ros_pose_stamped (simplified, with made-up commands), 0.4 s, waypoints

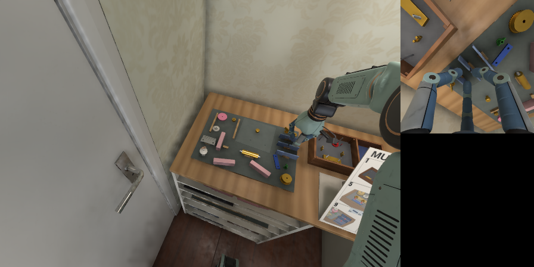R 554 17 84, 0 0 -100, -31 95 0, 22, tips 0 -19 147, 16 10 147, -17 10 146. Base. Camera 40 236 698, 54 20 -82, 36 -93 0
pose: {position: {x: 0.5538, y: 0.0171, z: 0.0836}, orientation: {x: -0.156, y: 0.988, z: -0.001, w: 0.002}}
gripper: {position: 0.0223}
thumb: {thumb_x: 0.0000, thumb_y: -0.0192, thumb_z: 0.1467}
index: {index_x: 0.0165, index_y: 0.0095, index_z: 0.1466}
middle: {middle_x: -0.0166, middle_y: 0.0097, middle_z: 0.1463}
base: {forward: 0.0000, left: 0.0000, turn_left: 0.000}

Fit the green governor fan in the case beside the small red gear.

pose: {position: {x: 0.4560, y: 0.0287, z: 0.0708}, orientation: {x: -0.086, y: 0.996, z: -0.001, w: 0.001}}
gripper: {position: 0.0226}
thumb: {thumb_x: 0.0000, thumb_y: -0.0193, thumb_z: 0.1467}
index: {index_x: 0.0163, index_y: 0.0099, index_z: 0.1466}
middle: {middle_x: -0.0168, middle_y: 0.0099, middle_z: 0.1462}
base: {forward: 0.0000, left: -0.0002, turn_left: 0.000}
